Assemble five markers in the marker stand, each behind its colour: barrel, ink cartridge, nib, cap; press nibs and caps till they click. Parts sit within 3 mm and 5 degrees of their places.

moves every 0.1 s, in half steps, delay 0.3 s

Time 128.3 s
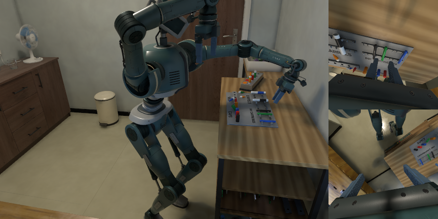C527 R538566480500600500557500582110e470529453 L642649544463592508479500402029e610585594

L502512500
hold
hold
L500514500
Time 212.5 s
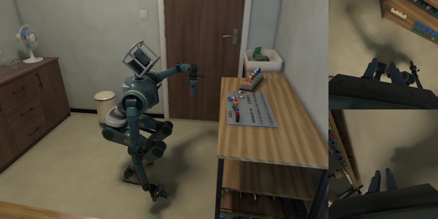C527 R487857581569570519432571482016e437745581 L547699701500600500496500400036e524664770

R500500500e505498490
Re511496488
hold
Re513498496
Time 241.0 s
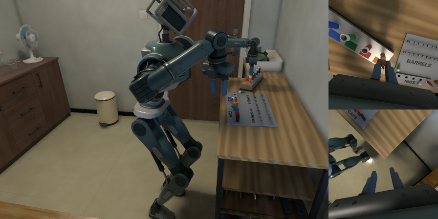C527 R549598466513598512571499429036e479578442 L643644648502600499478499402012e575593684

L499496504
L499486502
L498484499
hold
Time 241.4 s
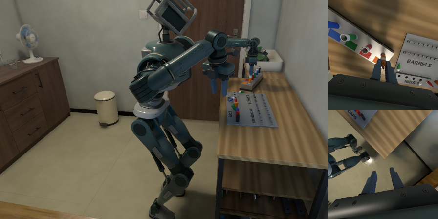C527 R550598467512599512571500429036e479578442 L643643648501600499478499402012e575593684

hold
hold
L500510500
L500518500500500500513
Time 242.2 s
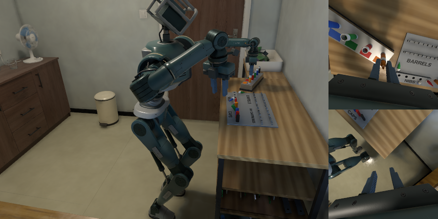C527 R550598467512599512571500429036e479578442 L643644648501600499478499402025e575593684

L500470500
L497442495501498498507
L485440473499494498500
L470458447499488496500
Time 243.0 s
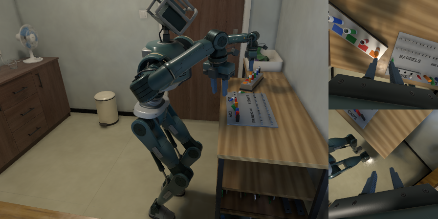C527 R550598467512599512571500429036e479578442 L638632640504600499485500401032e575591684

L441528398500476492500
L442528396500474492500
L442526396500474492500
L442524396500474492500
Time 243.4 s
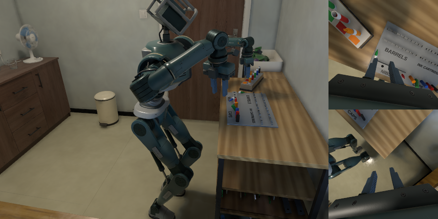C527 R550598467512599512571500429036e479578442 L625637618511599500502500400032e577591682

L442526396500474492500e553508422
L441526398500476492500
L443528401502476492500
L447536408502476494500
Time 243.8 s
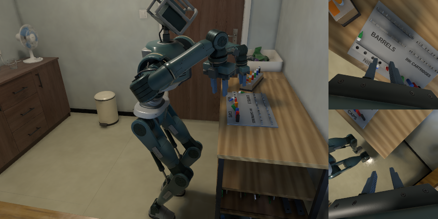C527 R550598467512599512571499429036e479578442 L612643596517599503521499402032e587594671

L465548437501484496500
L482552469501492498500
L492536491
hold
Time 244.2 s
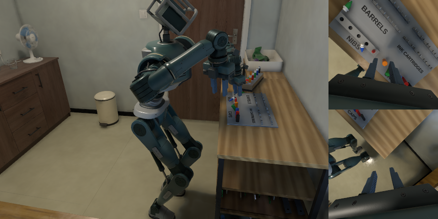C527 R550598467512599512571500429036e479578442 L601650576521598508537499407032e597598649

L500500500498500499500
hold
L502502501
L502518501
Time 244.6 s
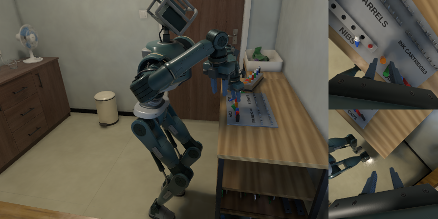C527 R550598467512599512571500429036e479578442 L599656574521597508539499408032e598602644

L502534501
L502538501
L500534500500500500468
L500522500
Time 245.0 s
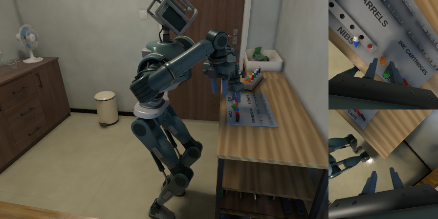C527 R550598467512599512571500429036e479578442 L599658574521597508540499408032e598602644

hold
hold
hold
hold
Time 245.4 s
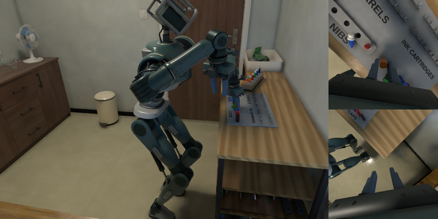C527 R550598467512599512571500429036e479578442 L600664573521597508540499408019e597606644

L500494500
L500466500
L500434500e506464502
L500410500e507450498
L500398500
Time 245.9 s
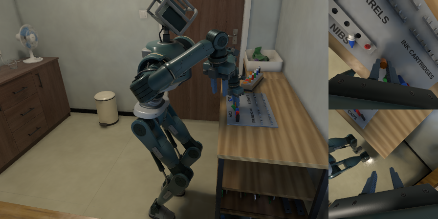C527 R550598467512599512571500429036e479578442 L600661574521597508540498408018e598605644

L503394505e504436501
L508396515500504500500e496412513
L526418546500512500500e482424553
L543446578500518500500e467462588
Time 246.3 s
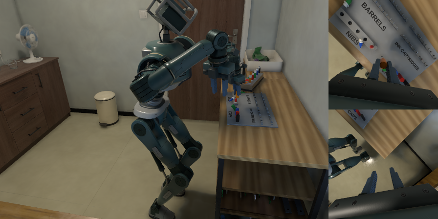C527 R550598467512599512571500429036e479578442 L600643574521597508539498408018e599597644

L555472599500522500500e456494604
L561490607502526501500e447510603
L563496609502528501500e441514597
L563496609500526500500e438514586
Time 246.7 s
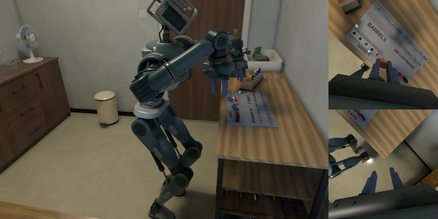C527 R550598467512599512571500429036e479578442 L606627586523597505530498405018e595583655

L563496609501526498500e438510573
L563498609501528498500
L563496609500528500500
L562496611502526501500
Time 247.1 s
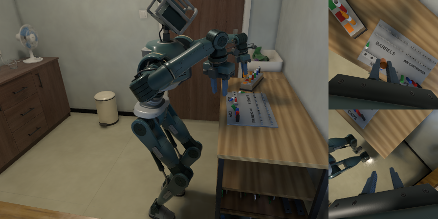C527 R550598467512599512571500429036e479578442 L622626612523597501509499400018e579586680

L563496609502526499500
L558498604501526498500
L544512581501520498500
L528524551501514498500
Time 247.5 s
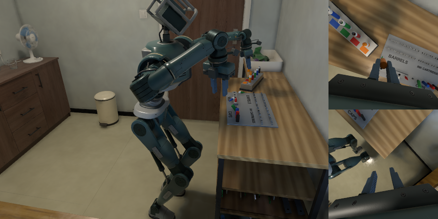C527 R550598467512599512571499429036e479578442 L636625636523597496489499401018e569588689

L514520523
hold
L500500500
hold
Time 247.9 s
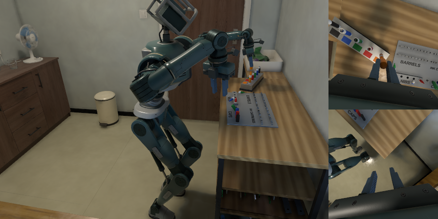C527 R550598467512599512571500429036e479578442 L643629648523597494478499402018e567589691

L500502500
L501510498
L501518498
L501526498
L500532500
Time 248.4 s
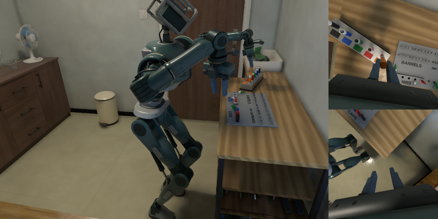C527 R550598467512599512571500429036e479578442 L643629648523597494478499402018e567589691

L500536500
L500534500
L502528501
L502522501
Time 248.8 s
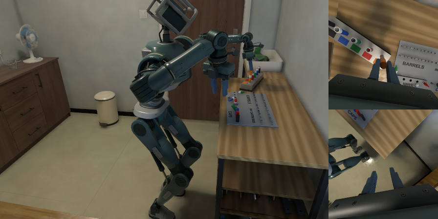C527 R550598467512599512571500429036e479578442 L643636648523597494478499402018e566590691

L502528501
L501536502
L499536502
hold
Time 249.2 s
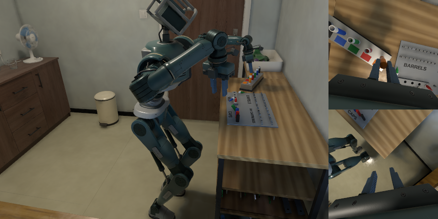C527 R549598466513599512571499429036e479578442 L643639648525597494478499402018e566591691

L497522503
L494508505
L497496503
L498486501
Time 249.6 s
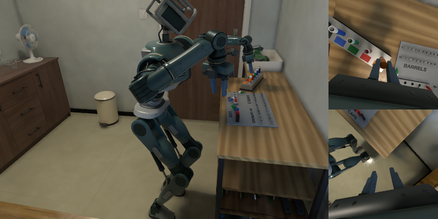C527 R549598466513599512571499429036e479578442 L643639648525597494478499402018e566591691

L498484499
hold
hold
hold
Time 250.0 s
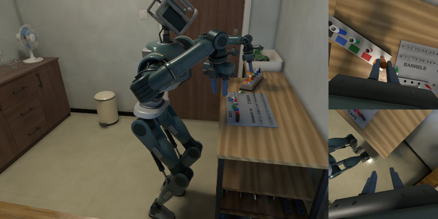C527 R550598467512599512571500429036e479578442 L643637648524597494478499402018e566591691

L500508500
L500516500500500500513
L500514500
hold
hold
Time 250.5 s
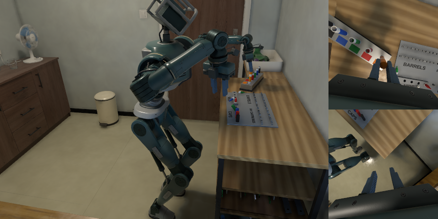C527 R550598467512599512571500429036e479578442 L643637648524597494478499402018e566590691

L500494500
L500470500
L498448493500498500497
L479458466500490500500
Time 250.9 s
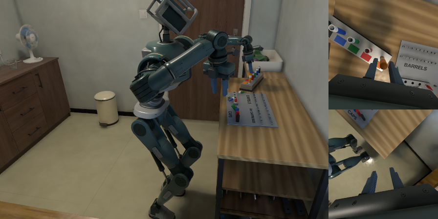C527 R550598467512599512571500429036e479578442 L643639648524597494478499402031e566591691

L457484435500480500500
L444508416500476500500
L438524408500474500500e520498483
L439530406499472502500e530498476
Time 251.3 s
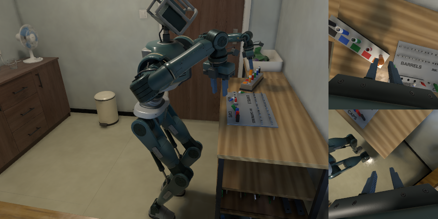C527 R550598467512599512571500429036e479578442 L641631645524597494481499402028e567590691

L439530406499470502500e542502467
L437530405499470502500e548506458
L437530405499472502500e556504448
L437530405499472502500e559504437
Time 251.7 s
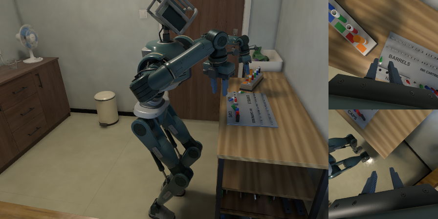C527 R550598467512599512571500429036e479578442 L627636624524597500503499400028e573590686

L438532408500472500500
L440536410500472500500
L446542418499474502500
L463548445498482501500
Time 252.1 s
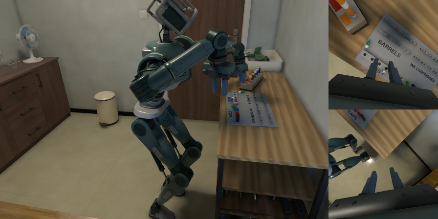C527 R550598467512599512571499429036e479578442 L613642603523597505524499403028e586591672

L484550472498490499500
L494534492
hold
L500500500
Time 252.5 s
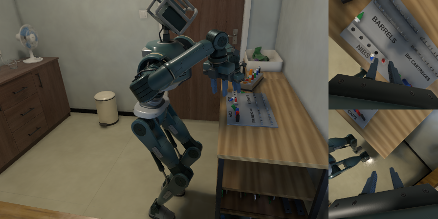C527 R550598466512599512571500429036e479578442 L603650589522597508538499408028e593595661

hold
L500504500
L500520500
L500538500e500510500
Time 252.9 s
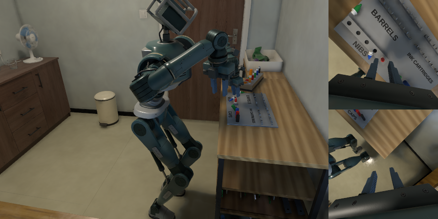C527 R550598467512599512571500429036e479578442 L603655588522597508540499408028e593597659

L502546501
L500542500500500500472
L500526500
hold
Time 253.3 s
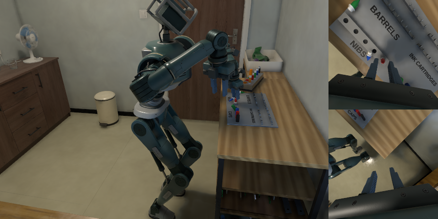C527 R550598467512599512571500429036e479578442 L603661588522597508540498408028e593600659

hold
hold
hold
L500494500
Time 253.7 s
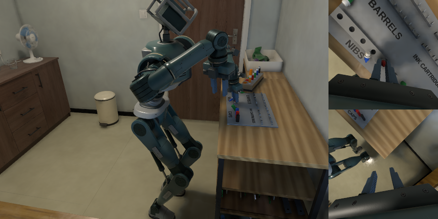C527 R550598467512599512571500429036e479578442 L603665588522597508540498408012e593601659

L500466500
L500434500
L500410500
L500400500
Re500500500 L501394502e502448501
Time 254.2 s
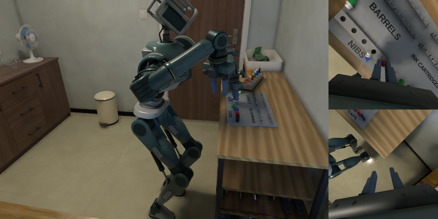C527 R550598467512599512571500429036e479578442 L603660588522597508540498408012e593600659

L505396510502502501500
L524414537502510501500
L545438566500518500500
L560466590499522502500
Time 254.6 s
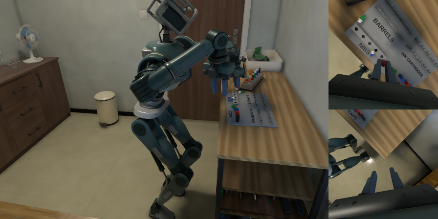C527 R550598467512599512571500429036e479578442 L603638589522597508539498408012e593591660

L566486600500524500500
L568496605501526498500
L568496605501526498500
L568496605502526501500
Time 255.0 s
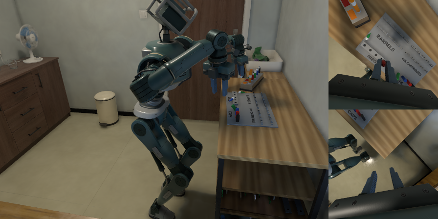C527 R550598467512599512571500429036e479578442 L615626606522597504525499403012e583587676

L571496603500526500500
L569496603501528498500
L568496605501528498500
L569496603501526498500
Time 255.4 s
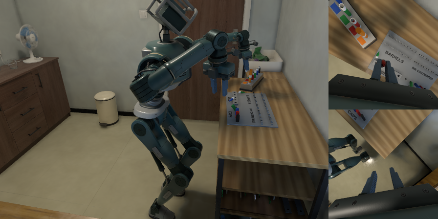C527 R550598467512599512571500429036e479578442 L628625626523597501508499400012e574588685

L566502600501526498500
L556526584502522499500
L543550563502516499500e501502498
L525562535502510501500
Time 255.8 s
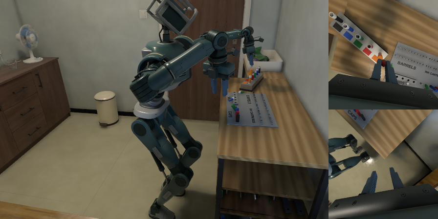C527 R550598467512599512571500429036e479578442 L645625651523597495486498401012e568589690

L509560511500504500500
L502538501
L501512498
hold
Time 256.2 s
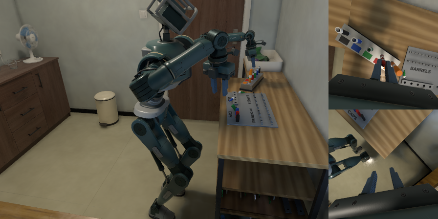C527 R550598467512599512571500429036e478578442 L651635660522597494478499402012e568590690

hold
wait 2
L498508499
L498516499
L500520500
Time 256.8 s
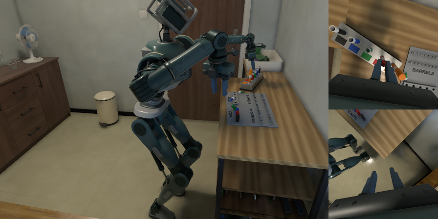C527 R550598467512599512571500429036e478578442 L651638660523597494478499402012e568591690

L500520500
L500514500
hold
hold
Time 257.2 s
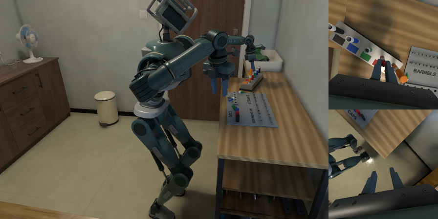C527 R550598467512599512571500429036e478578442 L651641660523597494478499402012e568591690

hold
L502510501
L502520499
L502528499
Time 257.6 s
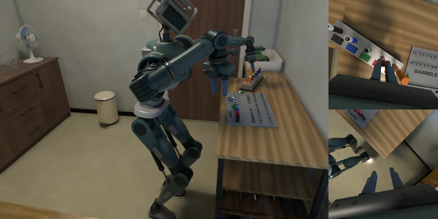C527 R550598467512599512571500429036e478578442 L651642660523597494478499402012e568591690

L502536501
L500536500
L499534502
L498522501
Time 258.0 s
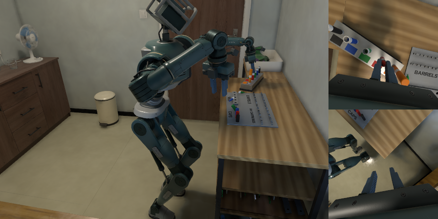C527 R549598466513599512571499429036e478578442 L652643660524597494478499402012e568592690

L497510503
L498496501
L496486501
L498484501
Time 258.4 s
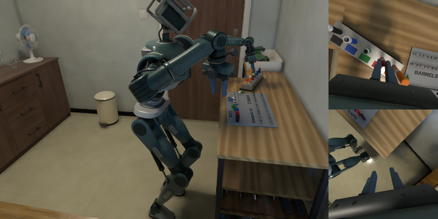C527 R550598467512599512571500429036e478578442 L652643660524597494478499402012e568592690

hold
hold
hold
L500508500500500500500
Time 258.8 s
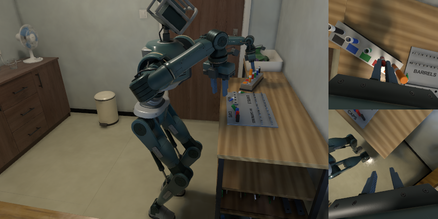C527 R550598467512599512571500429036e478578442 L651641660523597494478499402012e568591690

L501516498500500500513
hold
hold
L500500500
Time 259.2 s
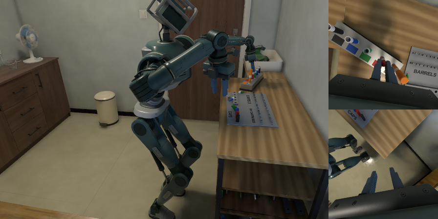C527 R550598467512599512571500429036e478578442 L651642660523597494478499402012e568591690

L500496500
L500470500
L499440496
L486430471
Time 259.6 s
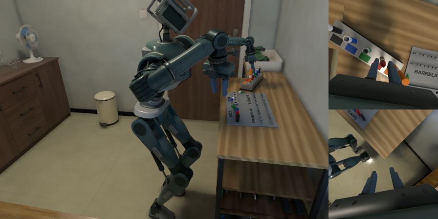C527 R550598467512599512571500429036e478578442 L651643660523597494478499402025e568592690

L471440443500500500507
L457468414
Re499500502 L449494394e508494494
L445512387e516494488
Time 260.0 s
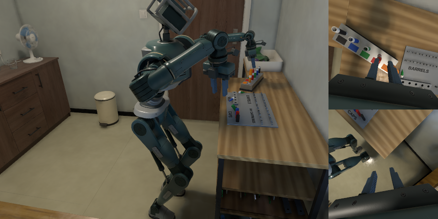C527 R550598467512599512571500429036e478578442 L648630654523597494478499402029e568590690

L445516387
L445520387
L445520387
L444518389
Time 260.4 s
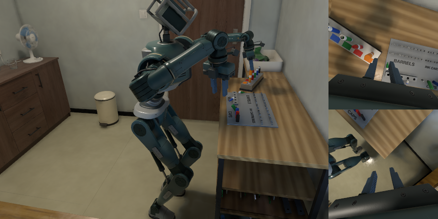C527 R550598467512599512571500429036e478577442 L636630630524597494478499402032e571589687

L444518389499498502500
L445520387e555502435
L447520387e556498427
L447518387e557502417
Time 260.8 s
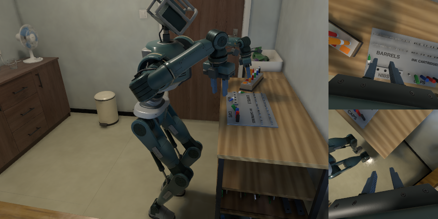C527 R550598467512599512571500429036e478578443 L626634609523597494478499402032e578590681

L444518389e553504408
L444518389e548504400
L447518387
L445520387
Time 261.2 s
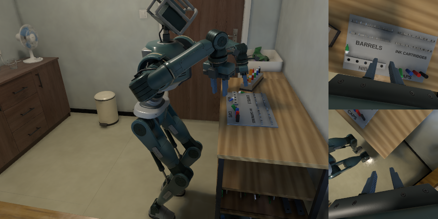C527 R550598467512599512571500429036e478577442 L614638585523597494479499402032e590590666

L444522389
L450530397500500500500
L457542409
L470556441
